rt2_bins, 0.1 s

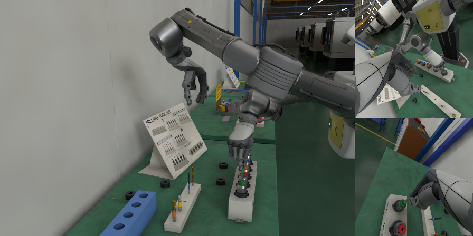R 455 219 189, 0 0 -100, 43 90 0, 0, tips 17 40 135, 17 61 136, 7 48 68, -11 47 60. L 609 262 425, 0 0 -100, 51 86 0, 32, tips 15 -27 134, 26 -75 136, 7 -75 135, -11 -43 71. Base. Camera 398 1244 627, 26 -93 -25, -96 -26 -2

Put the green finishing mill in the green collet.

0 128 127 126 129 128 128 255 128 128 128 128 128 128 128 128 128 128 128 128 128 128 128 128 128 128 177 128 128 128 128 128 128 128 128 128 128 128 128 128 128 128
